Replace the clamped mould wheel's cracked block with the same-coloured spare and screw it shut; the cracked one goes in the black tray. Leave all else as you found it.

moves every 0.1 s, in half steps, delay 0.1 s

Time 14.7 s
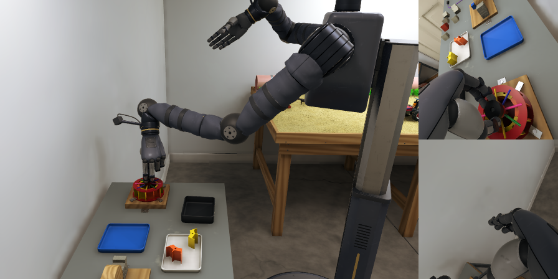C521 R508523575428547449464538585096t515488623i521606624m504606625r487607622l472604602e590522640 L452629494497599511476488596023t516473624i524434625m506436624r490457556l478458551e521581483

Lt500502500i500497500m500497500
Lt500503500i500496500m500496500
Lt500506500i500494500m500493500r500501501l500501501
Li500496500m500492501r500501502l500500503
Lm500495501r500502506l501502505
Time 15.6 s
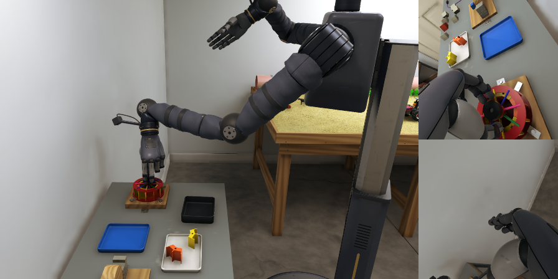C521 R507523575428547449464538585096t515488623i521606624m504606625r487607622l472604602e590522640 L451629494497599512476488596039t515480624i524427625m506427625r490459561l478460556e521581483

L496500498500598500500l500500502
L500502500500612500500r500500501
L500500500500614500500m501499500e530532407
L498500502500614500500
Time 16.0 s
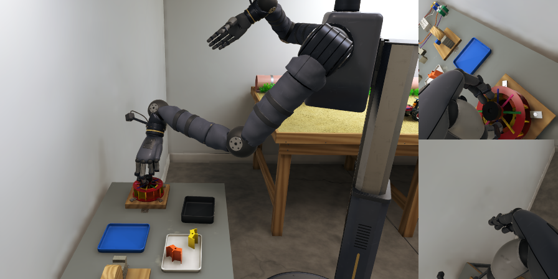C521 R507523575428547449464538585096t515488623i521606624m504606625r487607622l472604602e590522640 L451629494504599511536488592039t515480624i524427625m506427625r490460566l478461559e527589471

L498502502500614500500
L498502502500614500500
L498500502500612500500e498482404
L500498502502612500500
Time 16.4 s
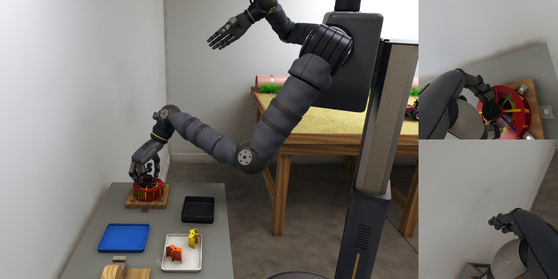C521 R507523575428547449464538585096t515488623i521606624m504606625r487607622l472604602e590522640 L451629494512599503594488533039t515480624i524427625m507426625r490460566l478461560e531591450

L500498502502614500500
L498498502502612500500
L498498500502610498500
L498498500502610498500
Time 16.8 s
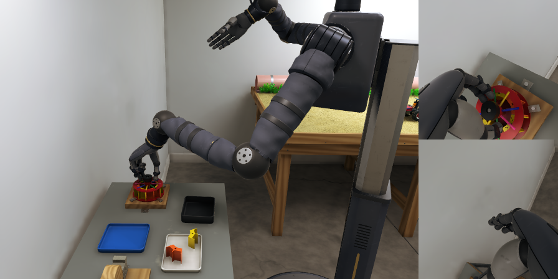C521 R507523575428547449464538585096t515488623i521606624m504606625r487607622l472604602e590522640 L452629495510599493586487451039t515480624i524427625m507426625r490460566l478461560e527584433

L498498500502608500500
L498498500502608500500
L500498500502608500500
L500498500500610500500
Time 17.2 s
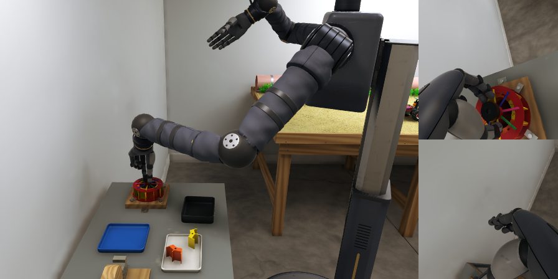C521 R507523575428547449464538585096t515488623i521606624m504606625r487607622l472604602e590522640 L452630495503599487522487403039t515480624i524427625m507426625r490460566l478461560e517575433

L502498500500612500500
L502498500500614500500
L502500500500614500500
L502498498500614500500
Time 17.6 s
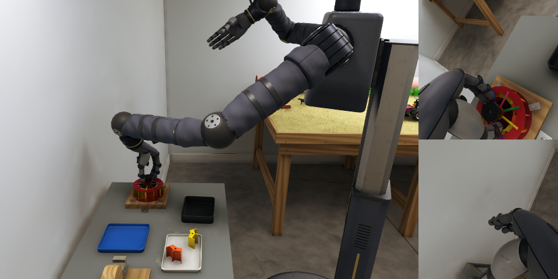C521 R507523575428547449464538585096t515488623i521606624m504606625r487607622l472604602e590522640 L452629495493599490443488419039t515480624i524427625m507426625r490460566l478461560e506567446

L500498496498614500500
L500498496498614500500
L500498496498604500500
L500500498498562500500
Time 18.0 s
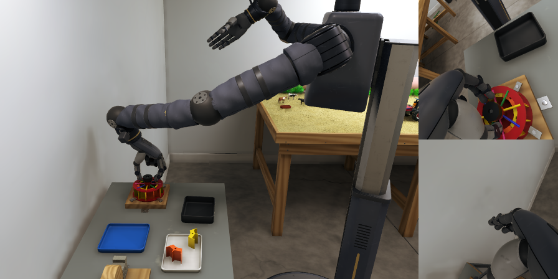C521 R507523575428547449464538585096t515488623i521606624m504606625r487607622l472604602e590522640 L452629495488599499401488489039t515480624i524427625m507426625r490460566l478461560e500559464

L500500500498522500500
hold
hold
Lt500495500i500505500m500504500
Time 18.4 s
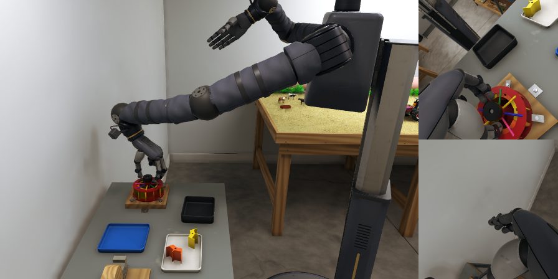C521 R507523575428547449464538585096t515488623i521606624m504606625r487607622l472604602e590522640 L452629494488599502402488517039t515480624i524427625m507426625r490460566l478461560e499558468

Lm500510500
Lt500495500i500505500m500506500
Lt500496500i500505500m500505500
Lt500498500i500501500m499500500
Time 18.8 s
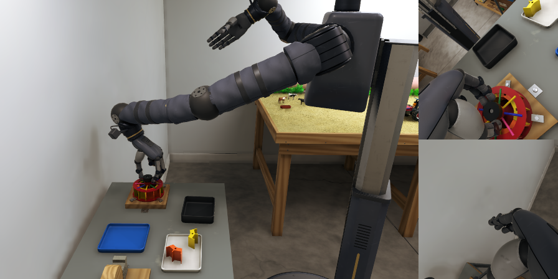C521 R507523575428547449464538585096t515488623i521606624m504606625r487607622l472604602e590522640 L452629495488599502402488517029t515477624i524431625m507433625r490460566l478461560e499558468

Lt501489498i499504499m499504499r500500498l501500498
Lt501486496i499505498m499505498r500500497
Lt501490498i499503499m500504499l501500497
L502500500500490500500t501488497i500504499m500504498r500500497l501500497
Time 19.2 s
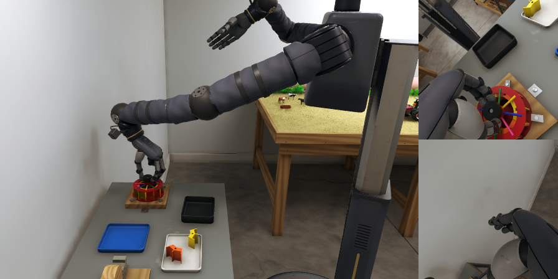C521 R507523575428547449464538585096t515488623i521606624m504606625r487607622l472604602e590522640 L451629495488599502402488517025t515474624i523434625m506434625r490460564l479461558e499558468

L502500500500448502500t501486496i499505499m500505498r500500497
L502500502502406502500t501484495i499506498m500506497r500500497l500500498
L500500502502388500500t501482494i499507498m500507497r500500497l500500498
L500500502502386500500t502479494i499508498m500508497l500500498
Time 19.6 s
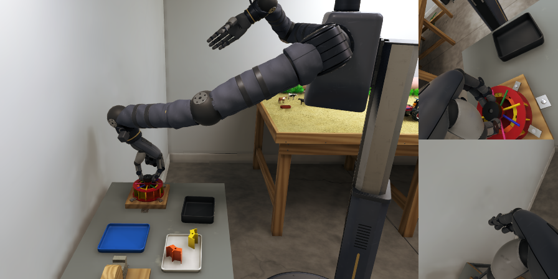C521 R507523575428547449464538585096t515488623i521606624m504606625r487607622l472604602e590522640 L451629495488599496405487471024t515474624i523435625m506435624r490460561l479461555e500560463

L498500502502386500500t503477493i499509498m500509497r500499497l500499498e536542411
L498500502502384500500l500499498
L498500502500384500500t503476492i499511497m499511496
L498500500502386502500r499499498l500499499
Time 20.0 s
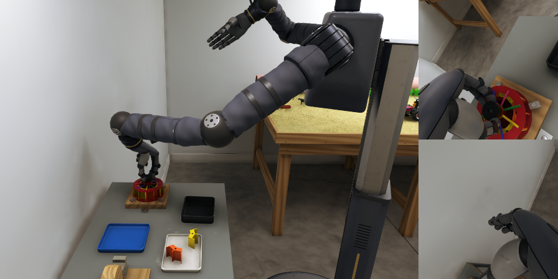C521 R507523575428547449464538585096t515488623i521606624m504606625r487607622l472604602e590522640 L451629495495599488460487409024t514473624i524435625m507434624r491459558l479460552e507568446

L498500500502388502500
L498500500502390502500
L498500500500390500500r500498499l500499499e556544481
L498500500500390500500
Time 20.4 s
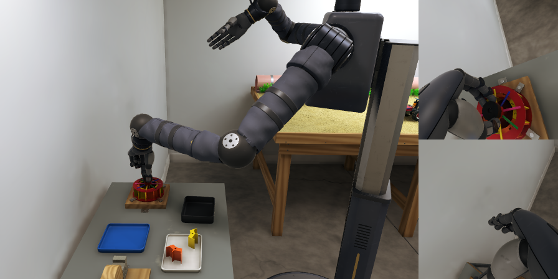C521 R507523575428547449464538585096t515488623i521606624m504606625r487607622l472604602e590522640 L451629494505599489540488409023t514473624i524435625m506434624r490458556l478459552e518576432

L498500500500388500500e546546519
L498500498500388502500
L498500498500386500500
L498500498500386500500
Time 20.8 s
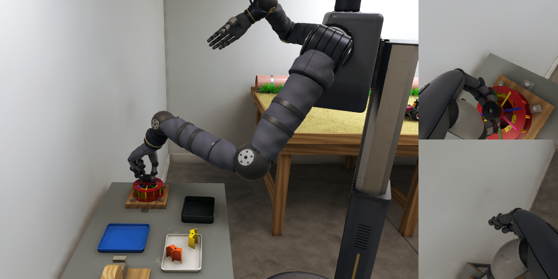C521 R507523575428547449464538585096t515488623i521606624m504606625r487607622l472604602e590522640 L451629494511599497594488469023t515473624i524435625m506434624r490457556l478458551e529586435

L500500498498386500500
L500500498498384500500
L500500498500384498500
L502500498500386498500e476488591
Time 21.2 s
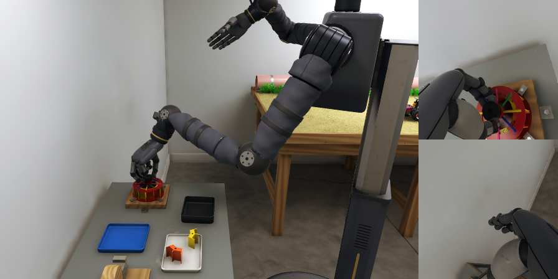C521 R507523575428547449464538585096t515488623i521606624m504606625r487607622l472604602e590522640 L451629494510599507585488551023t514473624i524436625m506435624r490457556l478458551e532592453

L502500498498386498500
L502500498498386498500t504476493m500512496
L502500498500386500500
L502500500500392500500
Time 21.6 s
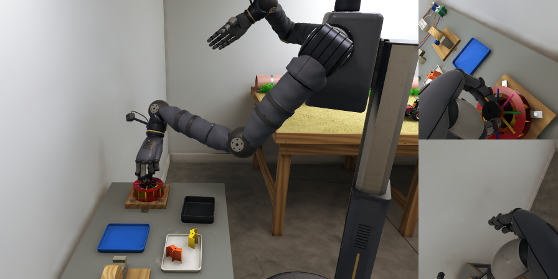C521 R507523575428547449464538585096t515488623i521606624m504606625r487607622l472604602e590522640 L451629494501599512517488598023t515473624i524436625m506435624r490457556l478458551e527588473

L502500500500430498500t504477492i498509497m500510496
L502500500500474498500t504479493i498508497
Lt503481494m500509497
Lt502480494
